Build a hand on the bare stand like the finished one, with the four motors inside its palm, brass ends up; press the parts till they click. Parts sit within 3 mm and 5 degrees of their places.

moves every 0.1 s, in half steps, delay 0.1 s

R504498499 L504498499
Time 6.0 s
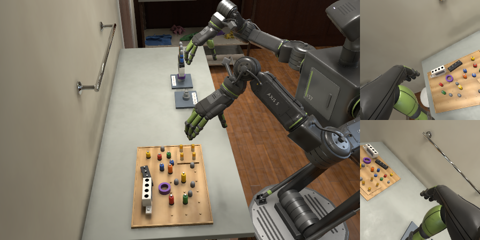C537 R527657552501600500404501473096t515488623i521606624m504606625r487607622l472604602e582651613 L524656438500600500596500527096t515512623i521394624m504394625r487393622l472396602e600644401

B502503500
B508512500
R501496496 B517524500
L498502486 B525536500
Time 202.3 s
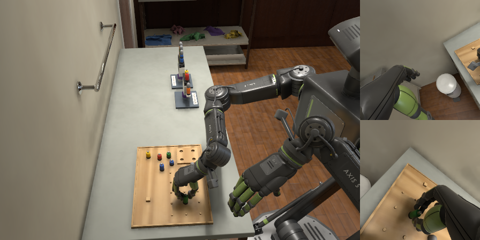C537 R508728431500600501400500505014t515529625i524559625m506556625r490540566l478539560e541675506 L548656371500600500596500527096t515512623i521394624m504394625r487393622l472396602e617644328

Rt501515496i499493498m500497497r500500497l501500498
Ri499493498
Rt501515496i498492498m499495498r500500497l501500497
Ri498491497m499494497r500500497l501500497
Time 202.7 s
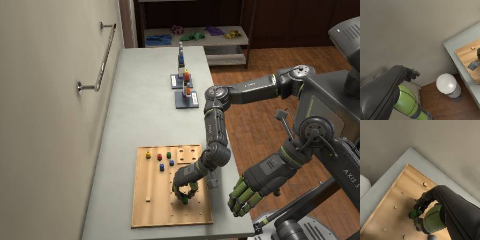C537 R508729431500600501400500505010t514532624i524559625m507556625r490540564l479539558e541675506 L548656371500600500596500527096t515512623i521394624m504394625r487393622l472396602e617644328

Rt502514496r500500497
Rm500494497r500500497l500500498
R502496501r500500497l500500498
R501482504
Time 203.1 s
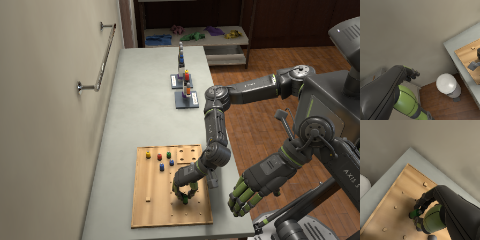C537 R508729431500600501400500505010t514532624i524558625m506556624r490540561l479539555e541675506 L548656371500600500596500527096t515512623i521394624m504394625r487393622l472396602e617644328

R502464508t503514496r500501497l500501498e496478507
R503448528e494468526
R503438551
R503436576t503516496i498490497r500501499l500501499
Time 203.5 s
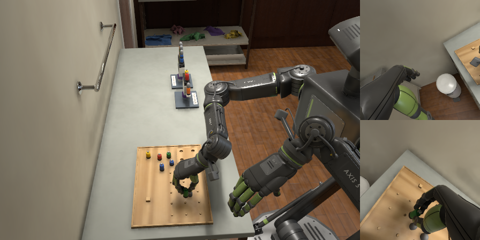C537 R508721435500600501400500505010t514532624i524558625m506556624r490541558l479540553e540671509 L548656371500600500596500527096t515512623i521394624m504394625r487393622l472396602e617644328

R504438590t503517494i498489496r500501499
R505444600t503518494m499493497l500501499
R503448602t503520493i498487495m499492496r499501499l500501499e524474595
R504454604500500500500e533474595
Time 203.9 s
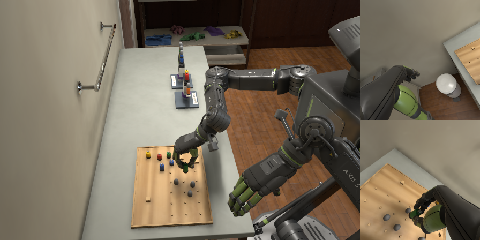C537 R508708454500600501400500505009t514533624i524558626m506556625r490542557l478541552e542665526 L548656371500600500596499527096t515512623i521394624m504394625r487393622l472396602e617644328

R504458604i497487495r500501499e541476595
R504460604m500494497r500501499e547476593
R504462606e556478589
R507464608
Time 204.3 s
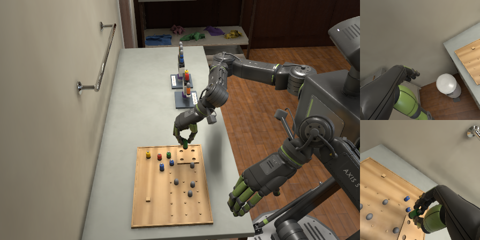C537 R509700476500600501400499505008t514533624i524558626m506555624r490543556l478542551e550659547 L548657371501600500596499527096t515512623i521394624m504394625r487393622l472396602e617644328

R504462606
R504472606
R504468606
R505466608
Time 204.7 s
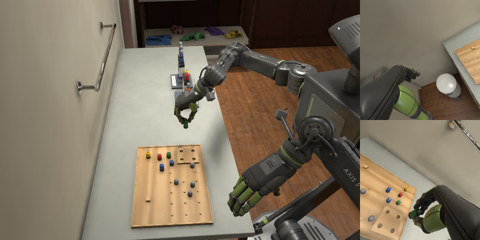C537 R509692499500600501400500505008t514533624i524558626m506555624r490543556l478542551e565656565 L548656371501600500596499527096t515512623i521394624m504394625r487393622l472396602e617644328

R504468606i497486494
R504470606
R505472608
R505472608e574498531
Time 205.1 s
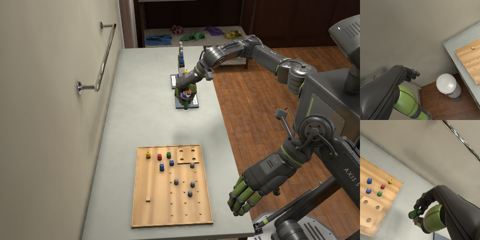C537 R510686525500600501400500505008t514533624i524558625m506555624r490543556l478542551e586653579 L548656371500600500596500527096t515512623i521394624m504394625r487393622l472396602e617644328

R505474608e566502524
R507474608e561500520
R505474608e552498518
R505476608e546500511
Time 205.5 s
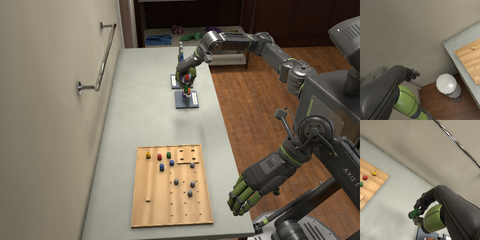C537 R510681546500600500400500505008t514533624i524558625m506555624r490543556l478542551e597653582 L548656371500600500596500527096t515512623i521394624m504394625r487393622l472396602e617645328

R505480608i497485494m500495498e537502507
R505482608
R505480608500500502500
R505482608
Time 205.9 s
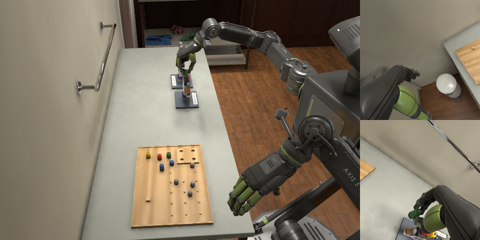C537 R511677570500600500400500505008t514533624i524558625m506555624r490543556l478542551e605653584 L548656371500600500596500527096t515512623i521394624m504394625r487393622l472396602e617645328

R505488608
R505494608
R503504602
R502534574
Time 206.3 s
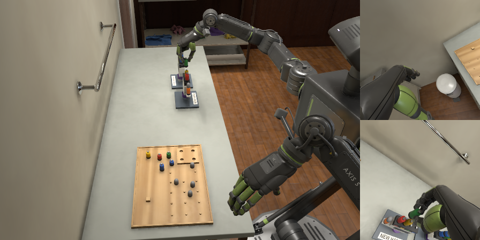C537 R511675594499600500400499505008t514533624i524558625m506555624r490543556l478542551e606653584 L548656372500600500596500527096t515512623i521394624m504394625r487393622l472396602e617644328

R502562541
R504566517
R503550503
R501526498500500500500
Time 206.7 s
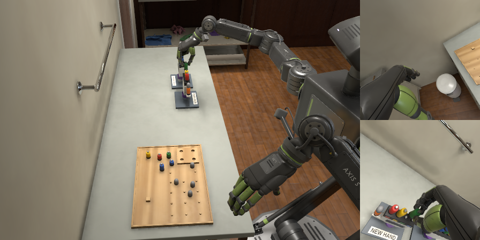C537 R511688602499600500400499505008t514533624i524558625m506555624r490543556l478542551e607653584 L548656372500600500596500527096t515512623i521394624m504394625r487393622l472396602e617645328

hold
R501498498
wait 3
Rt504519493i497484493m500496498
R501496496
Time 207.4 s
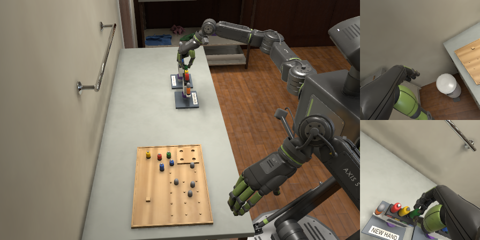C537 R511690602499600500400499505008t514533624i524558625m506555624r490543556l478542551e608653585 L548656371500600500596500527096t515512623i521394624m504394625r487393622l472396602e617645328

hold
Rt505516495i496486494m500497499
Rt505512497i496488496m500498500
hold
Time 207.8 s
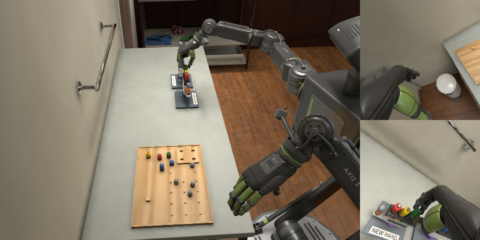C537 R511690602499600500400499505008t514533624i525557625m506555624r490543556l478542551e608653585 L548656371500600500596500527096t515512623i521394624m504394625r487393622l472396602e617645328

R501502498t505513496
R502508500i497488495
R504510499
R502508500
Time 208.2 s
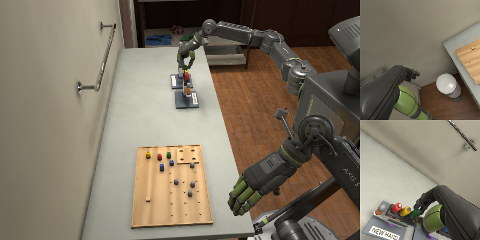C537 R511691602499600500400499505009t515532624i525558626m506555625r490543556l478542551e608653585 L548656371500600500596500527096t515512623i521394624m504394625r487393622l472396602e617645328

R501508498e499506502
R501508498e500510502
R501508498e500504500
R501508498
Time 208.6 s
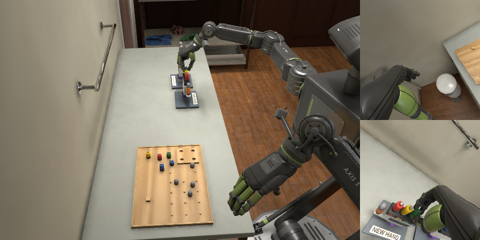C537 R512693602499600500400499505009t515532624i525558625m506555625r490543556l478542551e609654585 L548656372500600500596500527096t515512623i521394624m504394625r487393622l472396602e617644328

R501506498
hold
Rt504516495i497487495m500498499
Rt505518494i496486494m500497498
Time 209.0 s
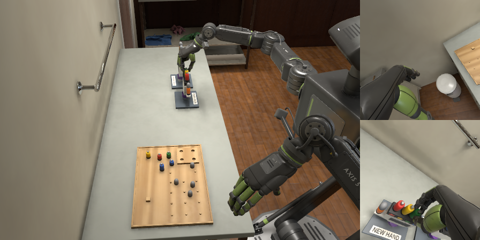C537 R512695602499600500400499505009t515532624i525558625m506555625r490543556l478542551e609654585 L548656371500600500596500527096t515512623i521394624m504394625r487393622l472396602e617644328

Rt505520493i496485494m500496498
R502504500t505524491i496483492m500494497
R502510500t505525490
R502516501i496482492
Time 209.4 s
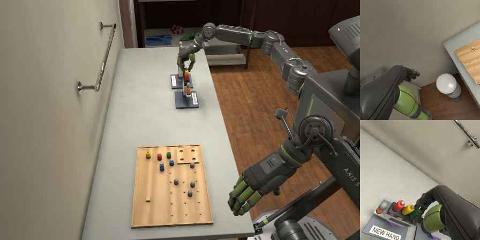C537 R512695602499600500400499505009t515533624i524558625m506555624r490543556l478542551e609654585 L548656371500600500596500527096t515512623i521394624m504394625r487393622l472396602e617644328

R504520501
R505526503
R503532503
R505534505t503525490i499486495m499490495
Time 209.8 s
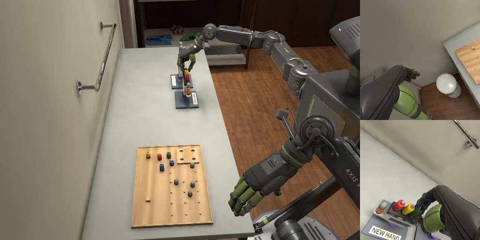C537 R512695602497600500400497505008t514533624i523558625m506555624r490543556l478542551e609654585 L548656371500600500596500527096t515512623i521394624m504394625r487393622l472396602e617644328

hold
R503528503
R500518502
R498510500
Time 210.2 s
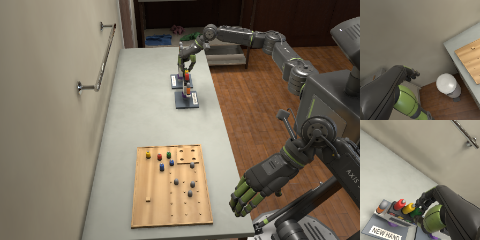C537 R512696602497600500400497505007t514535623i525559626m505554624r490543556l478542551e610654585 L549656371500600500596500527096t515512623i521394624m504394625r487393622l472396602e617644328

R498504500
R500500498
hold
hold
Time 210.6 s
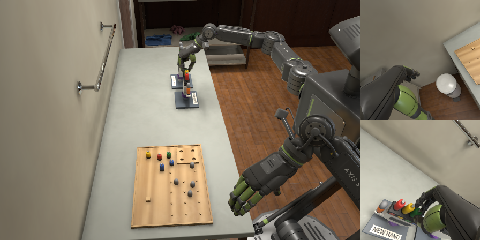C537 R512695602499600500400499505007t514534623i525559626m505553624r490543556l478542551e609654585 L548656371500600500596500527096t515512623i521394624m504394625r487393622l472396602e617644328

hold
R500496498
R500494498
R500494498
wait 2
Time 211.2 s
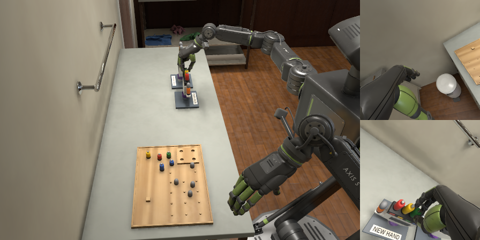C537 R512695602499600500400499505007t514534623i525559626m505553624r490543556l478542551e609654585 L548656372500600500596500527096t515512623i521394624m504394625r487393622l472396602e617644328

R500494498t502512496i498492498m500496498
Rt501500500i500499500m500499500
Rt500498500i500502500m500502500
Rt500496500i500504500m500504500
Rt500492500i499511499m500514500r500499502l500499501
Rt500491500i499509499m501516500r500497503l501498505
R501498498t501495500i499506499m501511501r500498506l500499503
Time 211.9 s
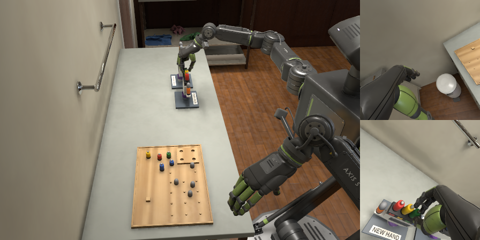C537 R512695602499600500400499505017t514529624i525564626m505558624r490543556l478542551e609654585 L548656371500600500596500527096t515512623i521394624m504394625r487393622l472396602e617644328

Rt501499501i499501500m501504501r500499504l501499506
Rr500500503l501499504
Rr500500502
Rr500500502l500499502
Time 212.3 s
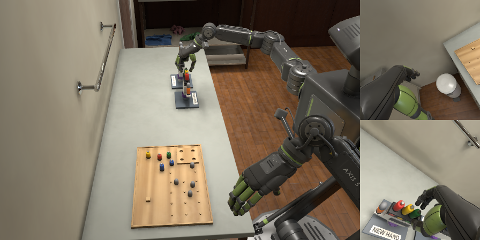C537 R512695602499600500400499505030t515524624i524569625m506569625r490540562l479540557e609654585 L548656371500600500596500527096t515512623i521394624m504394625r487393622l472396602e617644328

Rr500500502
Rr500500502
R501488498r500500502
R501474498r500500502
R498458484
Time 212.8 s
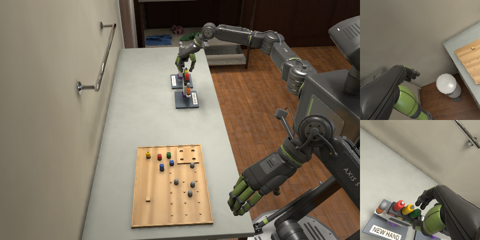C537 R512694602499600500400499505029t515525625i524569625m506569625r490540565l478539559e609654585 L548656372500600500596500527096t515512623i521394624m504394625r487393622l472396602e617644328

R494446460
R486450429t500499500i500501500m500501500
R480464406
R479478392
